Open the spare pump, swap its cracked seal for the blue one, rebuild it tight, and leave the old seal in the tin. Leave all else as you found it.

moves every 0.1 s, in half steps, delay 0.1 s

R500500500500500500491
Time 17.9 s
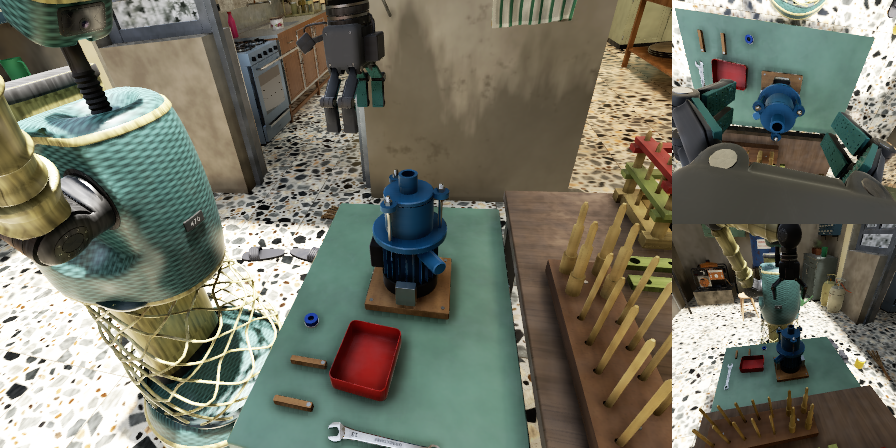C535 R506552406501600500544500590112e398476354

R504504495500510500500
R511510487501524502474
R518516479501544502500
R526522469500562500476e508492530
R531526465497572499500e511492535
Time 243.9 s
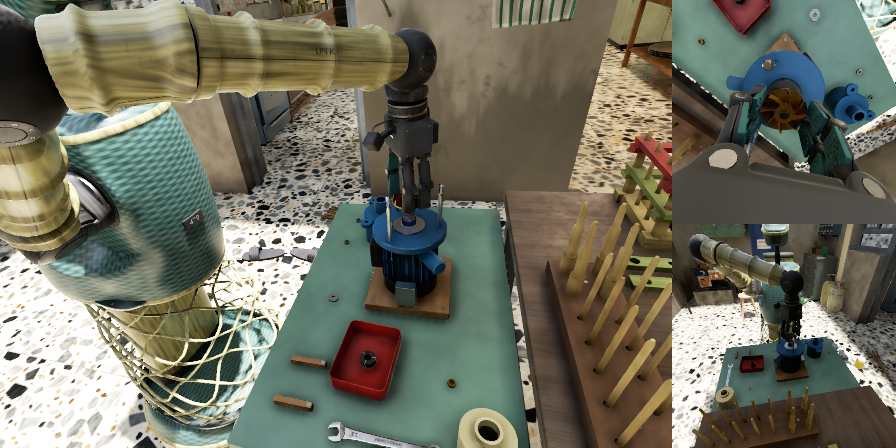C535 R525588398500600500475500597054e427508332

R501508502
R500510500
R500510500
R500508500
R500508500
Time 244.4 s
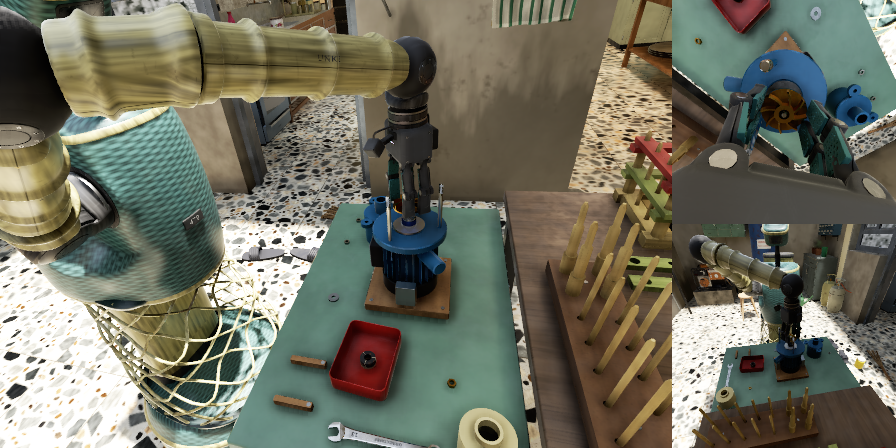C535 R526591398500600500475500597054e428509332

R498510501
R498510501
R500508500e504508495
R500508500e504510495
R500510500
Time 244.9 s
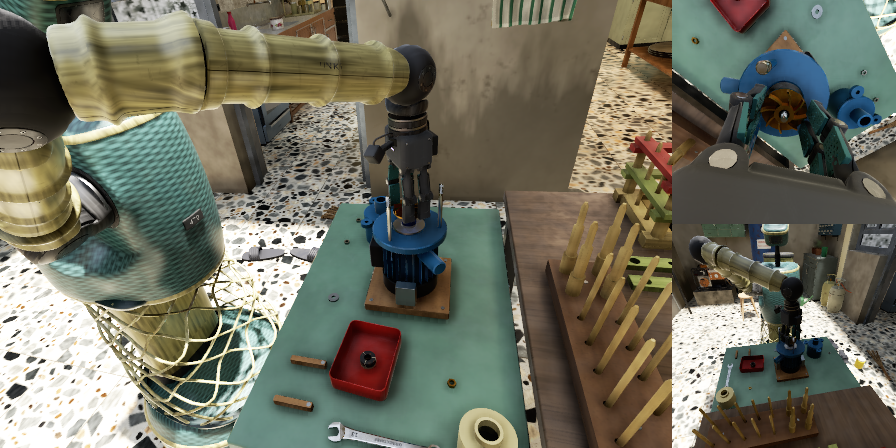C535 R526594398500600500475500597054e429511332

R498510501
R498514501
R500500500
hold
hold
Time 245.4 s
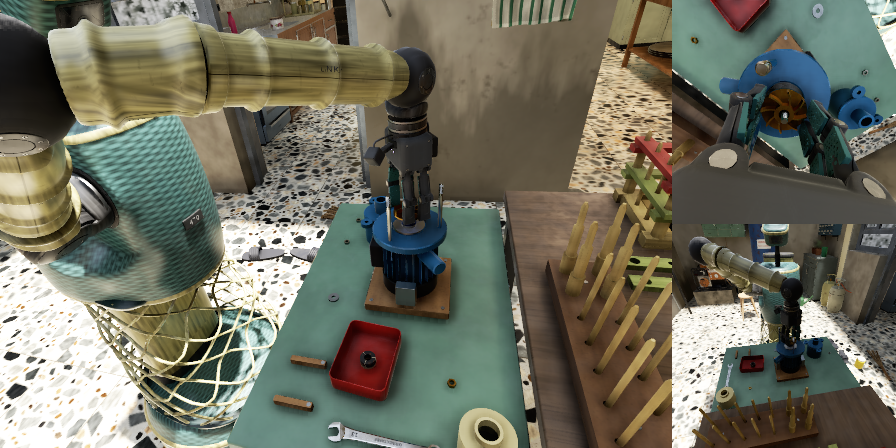C535 R526594398500600500475500597054e428511332

hold
hold
hold
R499500503500500500513
hold
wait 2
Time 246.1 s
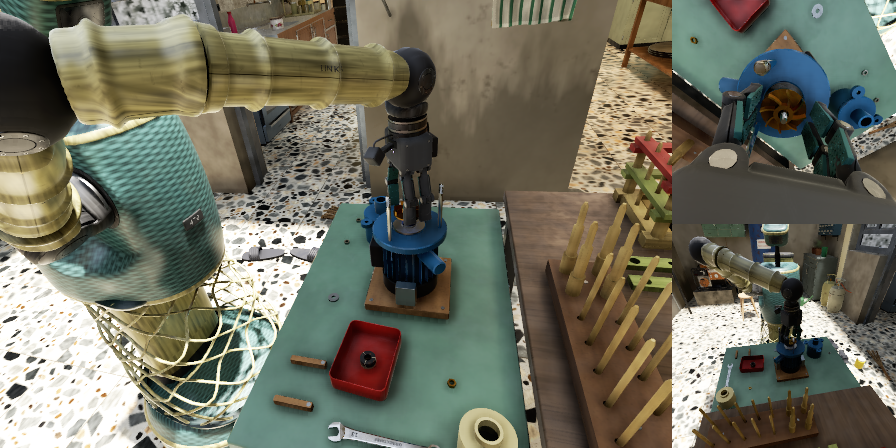C535 R525594398500600500475500597067e429510332

hold
hold
R500476500
R500450500
R500432500e487480505
R500428500e487482505
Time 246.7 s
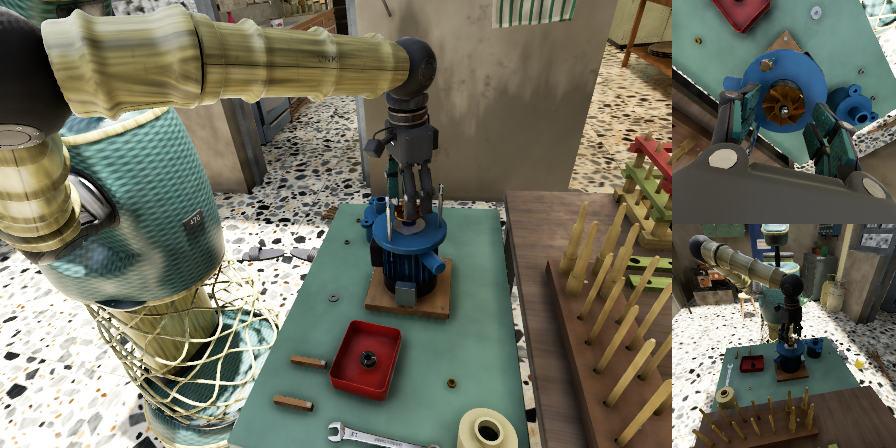C535 R525587398500600500475500597068e426507333

R495430498e482478505
R486434499500500500497e479476503
R465454499500500500497e467478491
R440476495500500500495e453480478
R410492491e435480461
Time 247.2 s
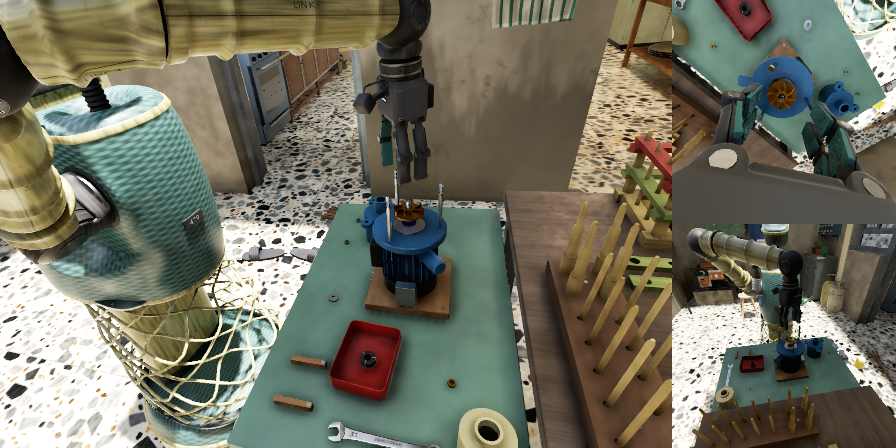C535 R520572398500600500475500597063e418501331

R389496491500500500497e423480452
R383510492e422486450
R391528490e429494455
R410556491e448506460
R431580495e474516466
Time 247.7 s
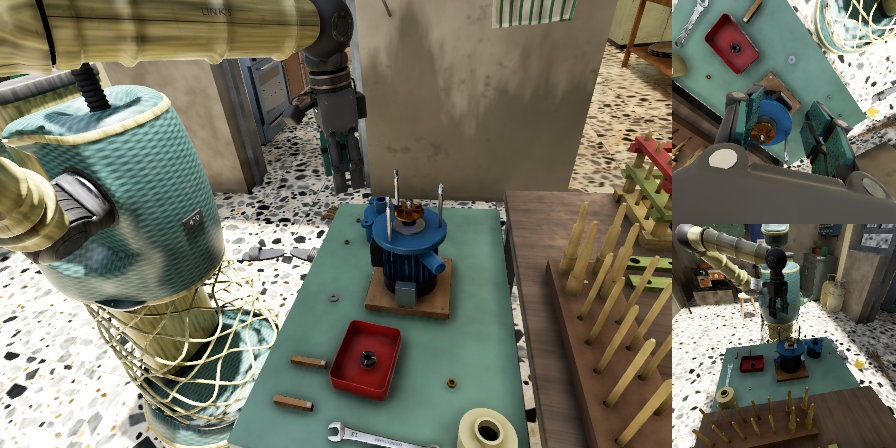C535 R491575395501600500475501597059e398499318

R457602497e502526476
R476616498499500503497e522532483
R490624499e538536490
R497622502e545536495
R499618503e546538497
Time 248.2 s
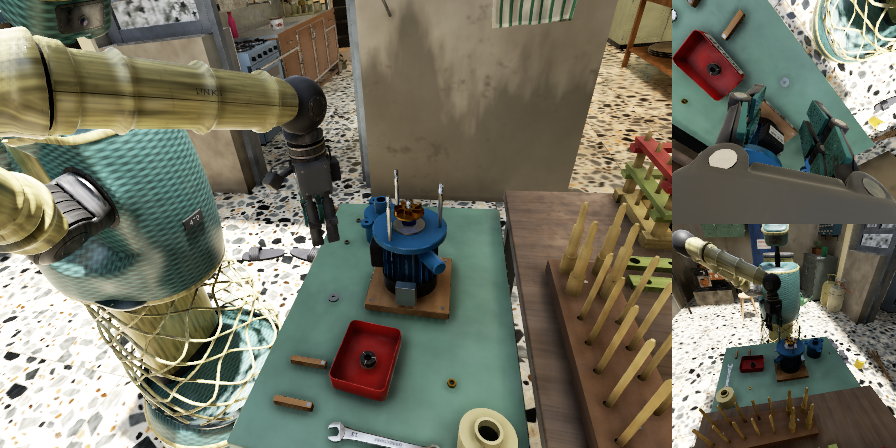C535 R483605394500600499475500597056e405507314

R498610501e546538500
R500586500e537530500
R500558500
R498530501
hold
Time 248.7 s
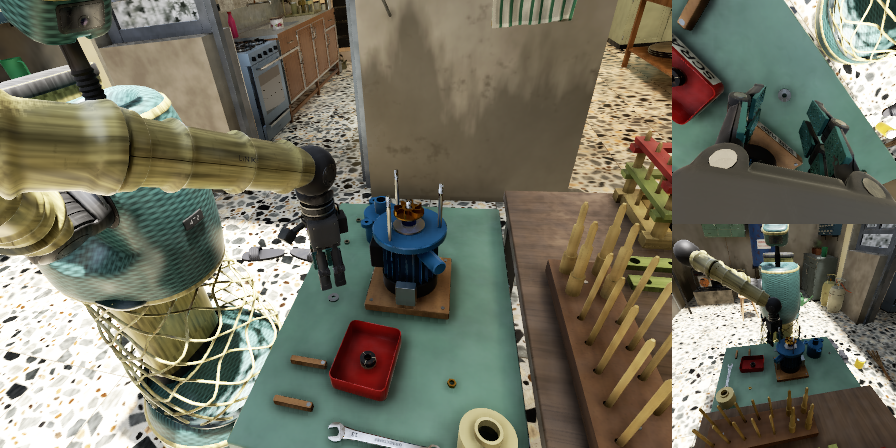C535 R483629394500600500475500597056e414514315

hold
hold
R500506500500500500493
R501516502500500500479
R501528502
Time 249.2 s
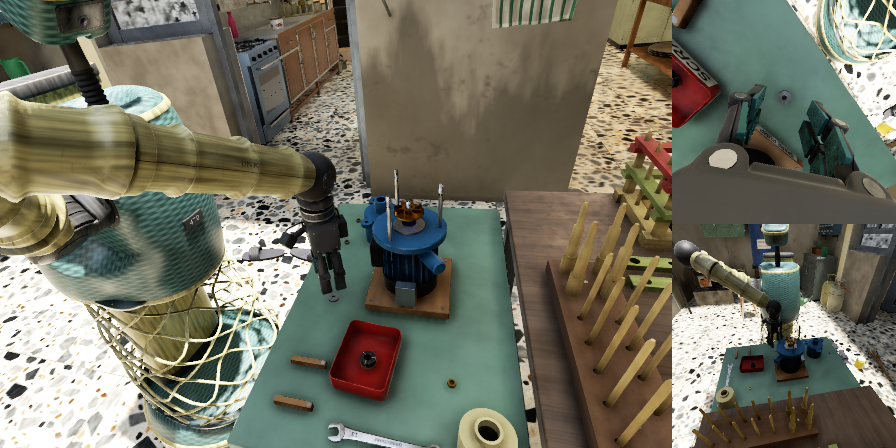C535 R483631394500600500475500597040e415514315

R500538500e517520497
R500544500
R500544500
R498538501
R498528501
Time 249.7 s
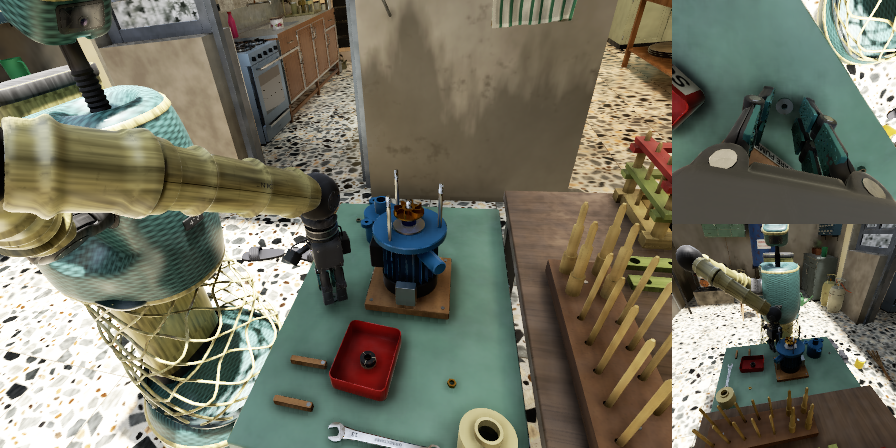C535 R483642394500600500475500597035e420519316

R500516500
R500508500
hold
hold
R500502500500500500490
R500500500500500500490
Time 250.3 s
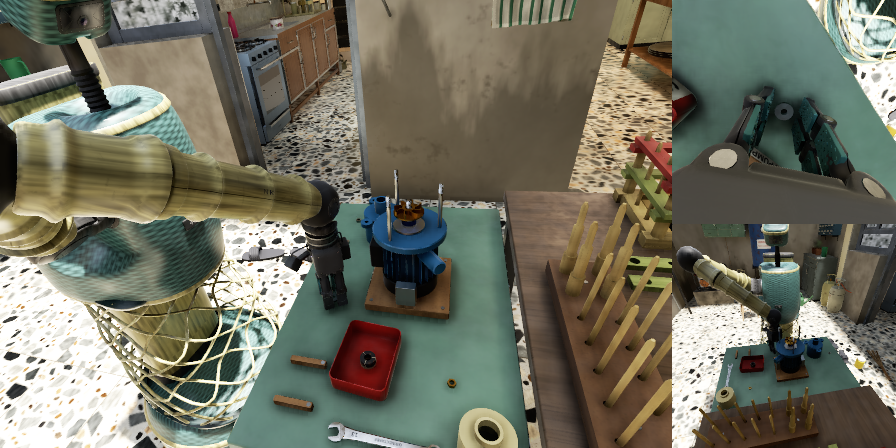C535 R483643394501600500475500597035e420519316

R500498500501500502490
hold
hold
R501500502499500498479
Re501504497
hold
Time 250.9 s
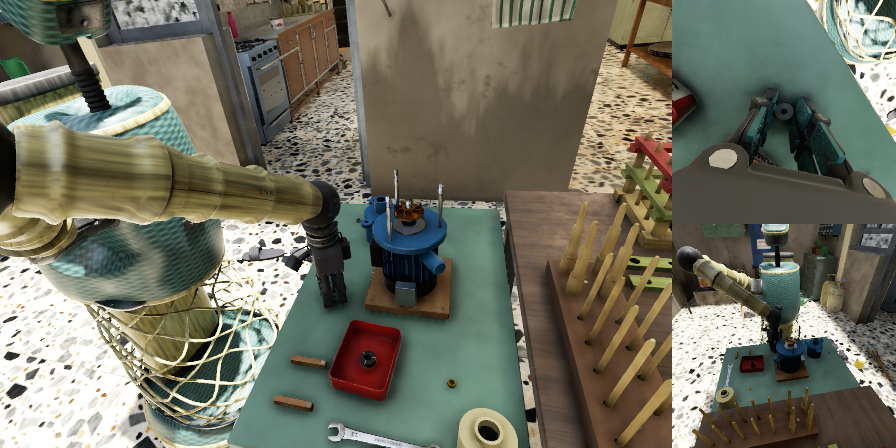C535 R483643395501600500475500597019e420520316

hold
R500474500
R500444500500500500492
R500410500e458464494
R500392500e452464492
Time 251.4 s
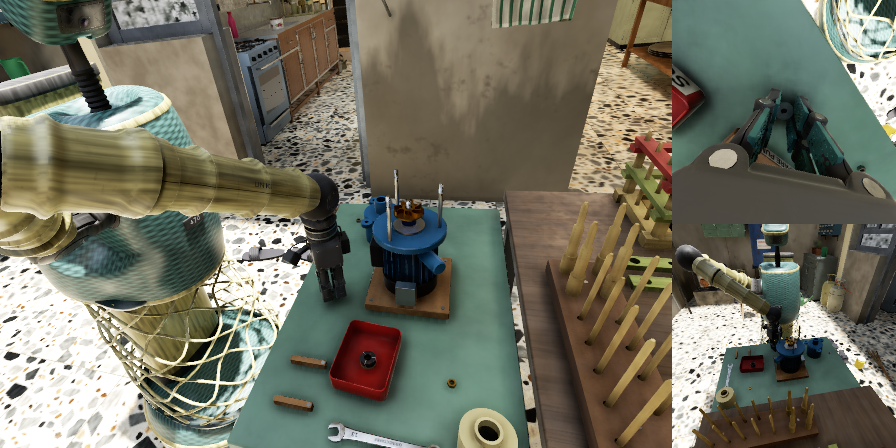C535 R483635394501600500475500597019e415515315

R501378502e447458495
R501376502e450458501
R500376500e451460502
R502376499e456464507
R508376502e465466511
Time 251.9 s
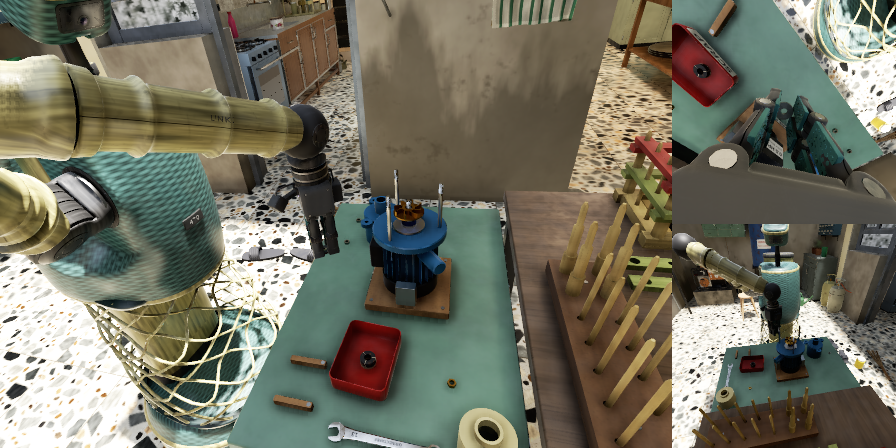C535 R483602394501600500475500597019e401504314

R520378503e475468516
R540394505e499474526
R561414507e523482533
R589440508e551492542
R607464511e571502550
